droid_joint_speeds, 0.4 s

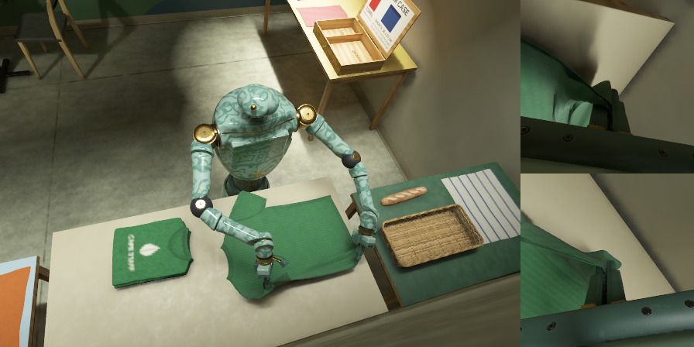R joints 85 22 -87 71 67 -75 -160, 700 -142 977, 64 -5 -77, 66 -49 58, 3. L joints 69 41 -79 48 -67 33 56, 700 337 877, 66 -40 -63, 72 12 68, 3. Torso joints 342. Base. Camera 886 -345 2293, -46 23 -86, 32 95 8

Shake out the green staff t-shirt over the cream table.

[0.15, -0.06, 0.01, 0.14, 0.66, -0.66, 0.08, 0.97, -0.05, 0.01, 0.09, -0.04, -0.02, 0.13, -0.67, 0.97, 0.000, 0.000, 0.000, 0.000]
